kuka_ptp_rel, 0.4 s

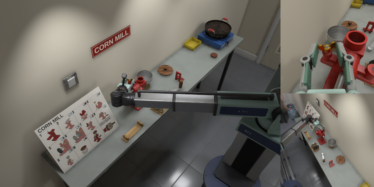R joints 59 83 185 185 -71 -94 97, 280 -796 208, -86 -40 -31, -42 91 2, 39. Torso joints 701. Base. Camera 1062 -35 1275, -51 -44 -74, -65 76 0

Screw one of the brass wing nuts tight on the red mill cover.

PTP_REL {A1 -0.83, A2 0.46, A3 0.1, A4 0.1, A5 0.52, A6 -0.91, A7 -0.25}
GRIP(43.4)
